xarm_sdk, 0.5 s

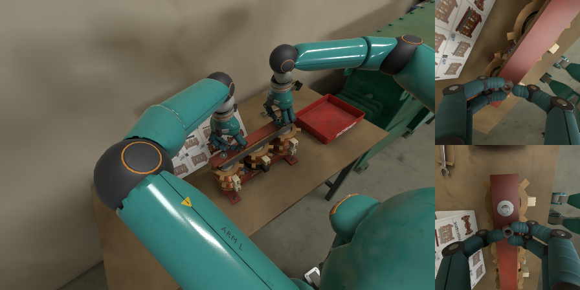R 511 -104 234, 1 -2 -100, -100 -1 -1, 8, tips 0 -15 129, 12 13 131, -12 7 130. L 514 101 243, 0 2 -100, -85 -52 -1, 8, tips 0 15 128, 12 -13 130, -12 -8 130. Base. Camera 153 271 755, 60 -22 -77, -52 -84 -16
right.set_servo_cartesian([510.7, -104.3, 233.6, -179.7, -1.1, -89.2])
right.set_gripper_position(51)
right.move_thumb(0.0, -14.6, 128.7)
right.move_index(11.5, 12.9, 131.2)
right.move_middle(-11.5, 7.2, 130.4)
left.set_servo_cartesian([513.8, 101.4, 242.8, -179.6, 1.2, -58.5])
left.set_gripper_position(56)
left.move_thumb(0.0, 15.1, 128.5)
left.move_index(11.5, -12.7, 130.1)
left.move_middle(-11.5, -8.1, 130.2)
base.move(0.0, 0.0, 0.0)

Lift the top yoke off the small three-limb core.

right.set_servo_cartesian([510.4, -104.4, 222.2, -179.7, -1.0, -89.2])
right.set_gripper_position(0)
right.move_thumb(0.0, -10.7, 126.7)
right.move_index(11.5, 8.6, 129.1)
right.move_middle(-11.5, 4.8, 128.6)
left.set_servo_cartesian([513.5, 89.7, 238.2, -179.9, 1.2, -89.3])
left.set_gripper_position(0)
left.move_thumb(0.0, 10.5, 127.7)
left.move_index(11.5, -5.8, 126.5)
left.move_middle(-11.5, -5.5, 130.3)
base.move(0.1, 0.1, 0.0)
